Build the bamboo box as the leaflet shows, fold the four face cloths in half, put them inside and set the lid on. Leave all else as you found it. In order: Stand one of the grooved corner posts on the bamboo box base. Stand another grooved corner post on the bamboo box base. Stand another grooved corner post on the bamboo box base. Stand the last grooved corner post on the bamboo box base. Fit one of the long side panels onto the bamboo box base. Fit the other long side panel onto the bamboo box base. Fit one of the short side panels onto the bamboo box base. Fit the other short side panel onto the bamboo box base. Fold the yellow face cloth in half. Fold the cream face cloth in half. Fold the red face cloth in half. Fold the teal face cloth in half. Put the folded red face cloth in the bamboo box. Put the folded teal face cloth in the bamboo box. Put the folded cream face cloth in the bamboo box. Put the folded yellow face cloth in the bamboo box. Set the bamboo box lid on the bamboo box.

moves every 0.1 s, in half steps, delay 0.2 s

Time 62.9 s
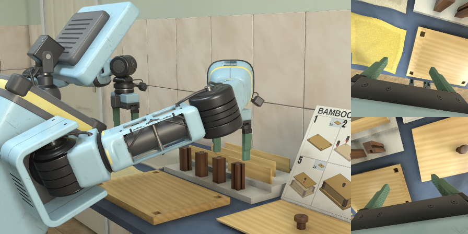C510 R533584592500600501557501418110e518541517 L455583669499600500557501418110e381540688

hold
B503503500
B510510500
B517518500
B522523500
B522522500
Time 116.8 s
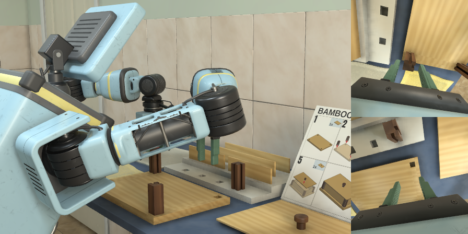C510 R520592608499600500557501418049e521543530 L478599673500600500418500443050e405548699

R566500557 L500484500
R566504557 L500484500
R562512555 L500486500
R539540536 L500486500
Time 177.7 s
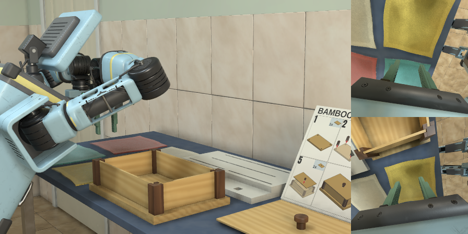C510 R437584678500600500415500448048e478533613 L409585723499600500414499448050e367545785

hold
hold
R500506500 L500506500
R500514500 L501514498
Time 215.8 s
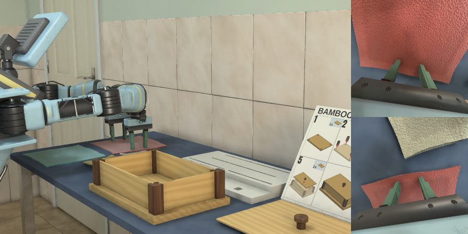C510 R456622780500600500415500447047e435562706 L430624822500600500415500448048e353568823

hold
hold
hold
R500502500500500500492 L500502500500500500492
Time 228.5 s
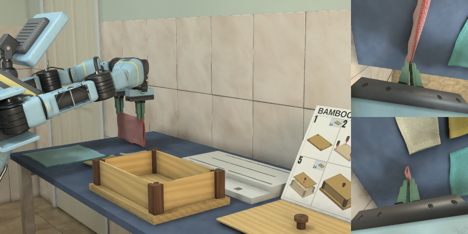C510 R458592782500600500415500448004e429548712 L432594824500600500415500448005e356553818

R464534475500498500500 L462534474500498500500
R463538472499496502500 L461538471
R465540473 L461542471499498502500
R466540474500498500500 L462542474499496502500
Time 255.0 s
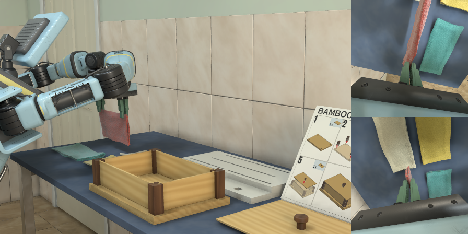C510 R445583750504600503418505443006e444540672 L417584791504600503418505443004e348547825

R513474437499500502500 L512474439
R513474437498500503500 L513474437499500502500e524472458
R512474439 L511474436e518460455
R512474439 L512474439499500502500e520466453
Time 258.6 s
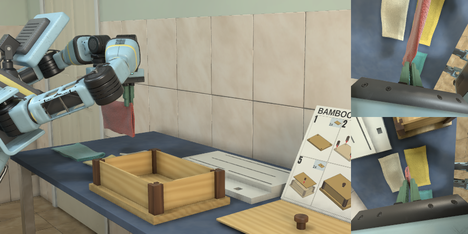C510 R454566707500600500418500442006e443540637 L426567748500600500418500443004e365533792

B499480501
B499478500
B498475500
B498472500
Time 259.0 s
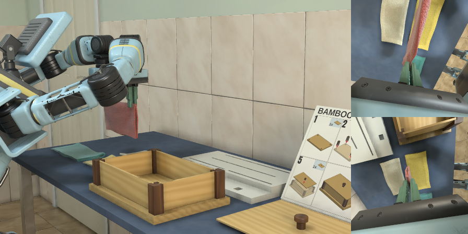C510 R458566701500600500418500442006e447540631 L429567742500600500418500443004e369533786

B498470501
B498468501
B498467501
B498466500
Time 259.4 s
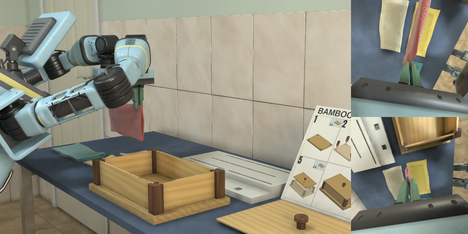C510 R464566691500600500418500442006e453540621 L435567732500600500418500443004e375533775

B497464500
B497463500
B498462501
B498461501
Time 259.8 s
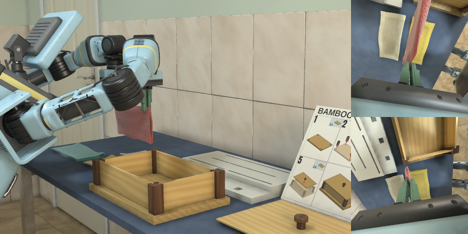C510 R472566678500600500418500442006e461540608 L443567719500600500418500443004e383533763

B497461501
B497461501
B497461500
B498462500
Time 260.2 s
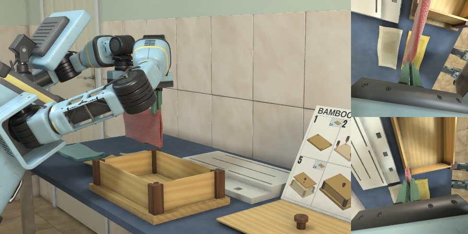C510 R481566664500600500419500442006e470540594 L452568705500600500418500442004e391533748

B498462501
B498462501
B497464500
B497465500
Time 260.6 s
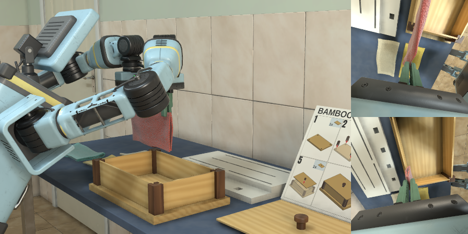C510 R490566650500600500419500442006e479540579 L461567690500600500418500442004e400533734

B498467501
B498469501
R501500503 B498470501
B498472500
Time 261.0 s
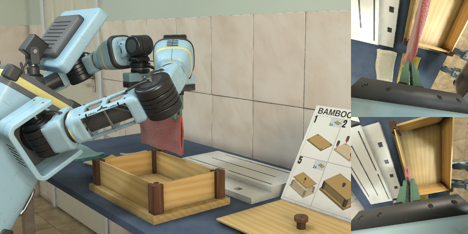C510 R498566636500600500419500442006e487540566 L469567677500600500418500442004e408533720

B499475500
B499477500
B499480501
B499483501
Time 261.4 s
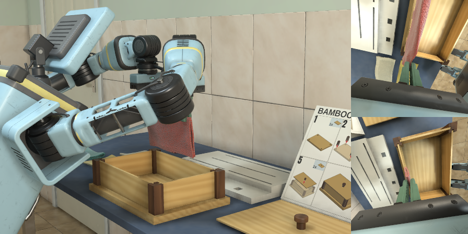C510 R504566626500600500419500442006e494540556 L475567666500600500419500442004e415533710

B499485500
B499488500
B499491500
B499494500
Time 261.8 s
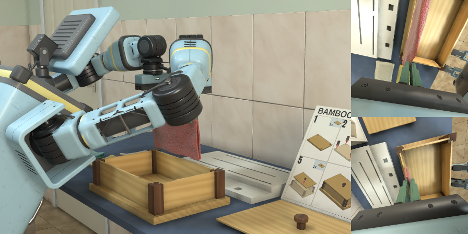C510 R508566620500600500419500441006e498540549 L479567660500600500419500442004e419533703

hold
hold
hold
hold
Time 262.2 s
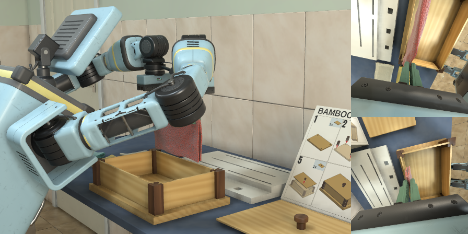C510 R510566617500600500419500441006e499540547 L481567657500600500419500442004e420533701

hold
hold
hold
hold
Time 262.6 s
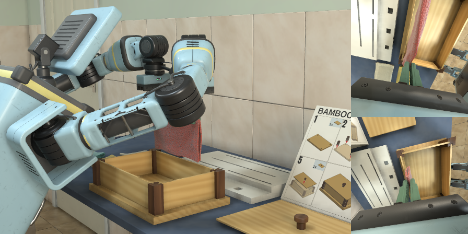C510 R510566617500600500419500441006e499540547 L481567658500600500419500442004e420533701

hold
hold
hold
R498504496 L498504496
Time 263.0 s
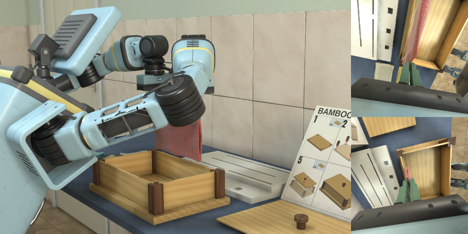C510 R510566617500600500419500441006e499540547 L481567658500600500419500442004e420533701

R495508492 L497510493
R495518490 L494518491
R493530489 L491528488
R495544490 L495542490
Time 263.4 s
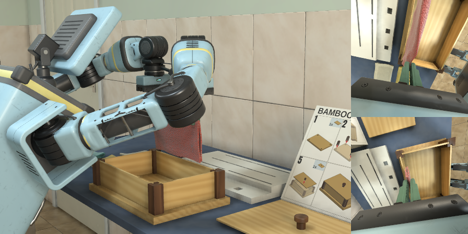C510 R509567617500600500419500441006e499540546 L480569657500600500419500442004e420534701

R497554493 L499554494
R499558497 L500560500
R498558499 L500558500e503526514
R491554492 L490554494e500522514
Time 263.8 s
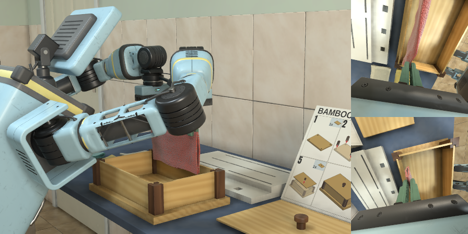C510 R508576614500600500419500442006e500545542 L479577655500600500419500442004e421538703

R477548484 L479548485e499516513
R467542477 L469544478
R465540473 L464538475
R465540473 L464538475
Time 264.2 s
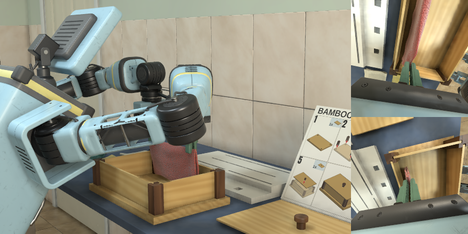C510 R506588613500600500419500442006e500550538 L477589653500600500419501442004e421543706

R465540473e488514469 L465542476
R465540473e487510468 L465544476
R465540476 L465542476
R466542474 L465542476
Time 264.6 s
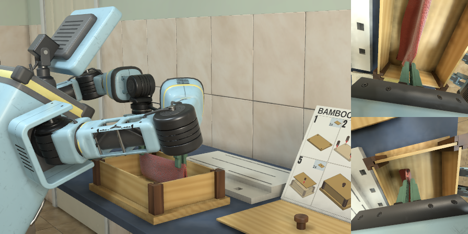C510 R498597607500600500419500442006e497554531 L469598648501600500419501442004e421547709

R466544474 L465542476
R466542474 L466542474
R465540476 L467542477
R470534479 L472536480
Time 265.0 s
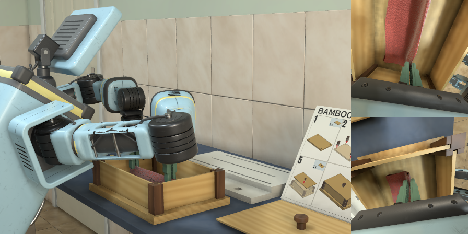C510 R490606602500600500419500442006e495558525 L462608643501600500419501442004e422551709

R477528484 L477528484
R486518489 L485518491
R493510493 L492510495e501500498
R497504498 L497504498e500496500
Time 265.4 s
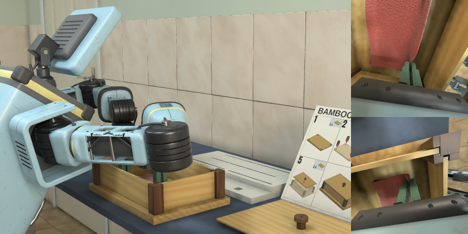C510 R484614597500600500419500442006e492561521 L455615638501600500419501442004e423555708

R498502499e497498498 L498502499e499494497
hold
hold
hold
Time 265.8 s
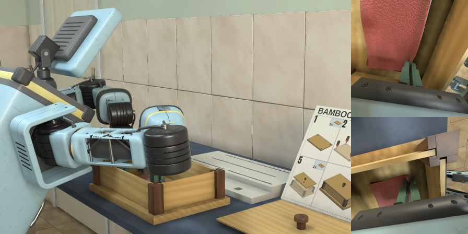C510 R483615596500600500419500442006e492562520 L454617637501600500419501442004e423554708

hold
R500500500500500500519 L500500500500500500521
hold
hold
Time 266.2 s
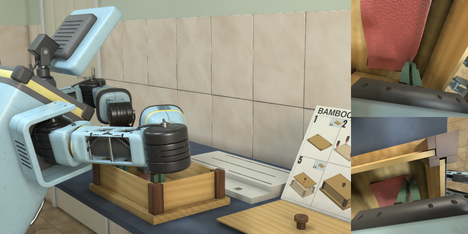C510 R483615596500600500419500442006e492561520 L454617637501600500419501442004e423554708

hold
hold
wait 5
R500492500 L500494500
R498482499500500500503 L498484499499500502503
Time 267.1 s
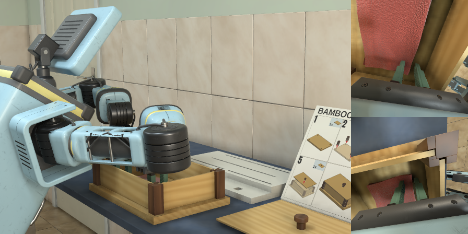C510 R483615596500600500419500442025e492561520 L454617637501600500419501442025e423554708

R498468499500500500503 L497466498499500502503
R498452496499500502505 L497450498
R500432500 L498432499
R500420504 L500420504499500502505
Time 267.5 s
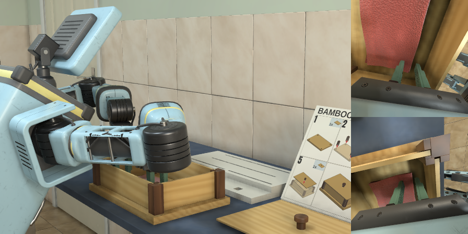C510 R482611596500600500419500442028e492560520 L454613637500600500419500442028e423552708

R497426524499500502500e515462533 L495426523
R491442544498500503503 L491444544499500502500
R485470566 L485468566499500502500
R481492580497500501500 L481490580498500503500e455502564
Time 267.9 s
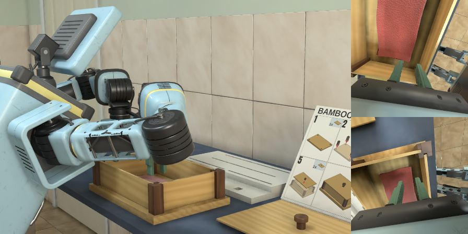C510 R482595598499600500419499442031e493554523 L453597639499600499419499442033e420545709

R478500588 L480500586e449504567
R478500588499500502500 L477500587
R478500585e516478595 L476500584499500502500
R477502587501500503500e509478595 L478500585
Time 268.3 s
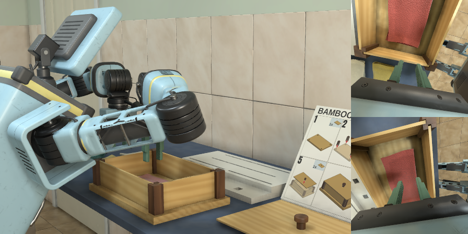C510 R478591614498600497419497442034e500547542 L450593655498600498419497442033e411545722

R478500588e503480594 L478500588501500503500
R478500585499500502500e500486592 L478500588501500503503
R478500585e494490593 L478500585499500502500
R478500585e490494588 L478498585499500502500
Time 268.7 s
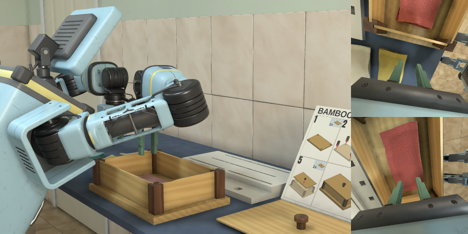C510 R473591633496600497419495442034e503543563 L445593674497600497419496442033e398548735

R478502585501500503500e484494587 L478500585
R478500588501500503503 L480498586499500502500
R478500585 L480500586
R478500585500500500500 L480500586499500502500
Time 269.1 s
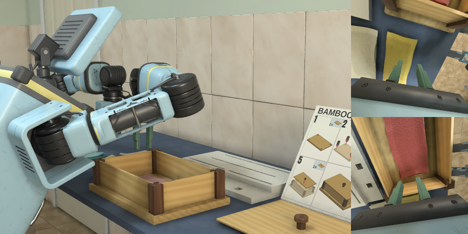C510 R469591652495600496419493442034e501541583 L440593693495600496419494442036e384551744

R478500585499500502500 L478498585
R478502585 L478500585501500503500e449502513
R479508583 L481508584
R482520578500500500500 L484518579
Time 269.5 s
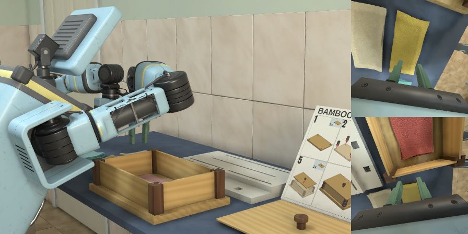C510 R464591671493600495419491442037e494541602 L435593712494600495419492442036e371554750

R489544566 L489542566
R496564549 L496562549500500500500
R499564535 L499564535
R499552525 L500552526
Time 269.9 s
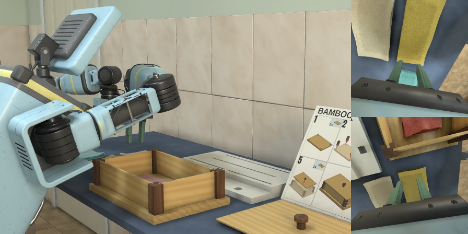C510 R460596688493600494419491442037e486545618 L432597729493600495419491442036e362557752

R498534518 L501534517
R499520509 L500520512
R501510503 L500508504
hold
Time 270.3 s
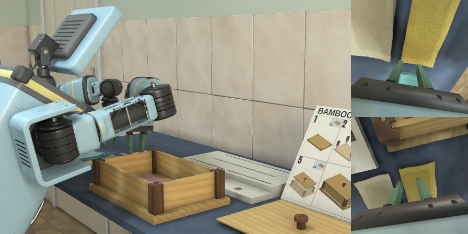C510 R460608694493600494419491442037e483551623 L431609736493600495419491442036e360563753

hold
L500500500
hold
B500502500
B500506500
B500510500
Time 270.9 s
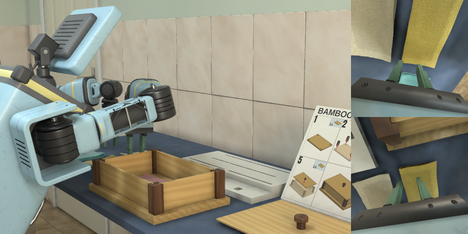C510 R460609695493600494419491442037e483552623 L431610736493600495419491442036e359563753

B500514500
R499500502 B500518500
B500522500
B500526500
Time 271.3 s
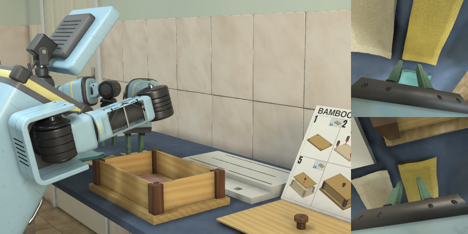C510 R457609698493600494419491442037e481552627 L429610739493600495419491442036e357563756

B500529500
B500531500
B500533500
B500535500
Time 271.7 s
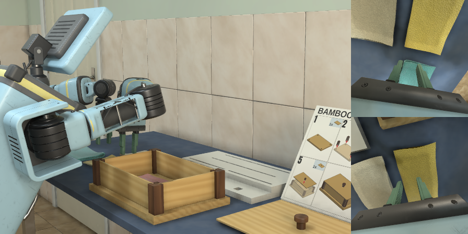C510 R451609707493600494419491442037e474552636 L423610748493600495419491442036e351563765

B500536500
B500537500
B500537500
B500537500
